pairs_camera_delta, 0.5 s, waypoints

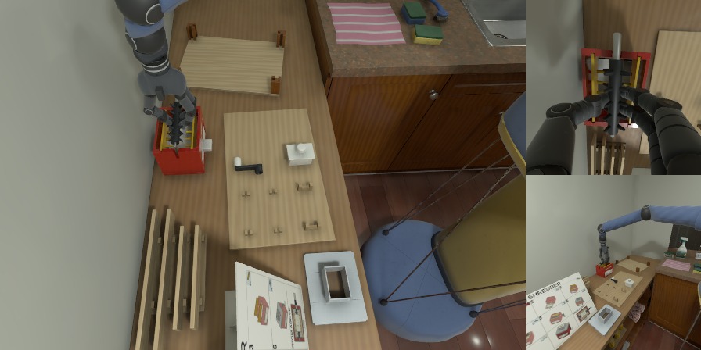R -242 -154 872, -2 51 86, 100 -5 5, 15, tips 0 -17 176, 15 20 178, -15 20 177. Base. Camera 843, 2 -51 -86

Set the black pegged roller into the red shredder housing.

position x=-2 y=+3 z=+9 rotation rx=-1.6 ry=+0.7 rz=+1.0 grip=-15 thumb thumb_x=+0 thumb_y=+23 thumb_z=-11 index index_x=+0 index_y=-17 index_z=-6 middle middle_x=+0 middle_y=-17 middle_z=-7 | base forward=+0 left=+0 turn_left=+0.0
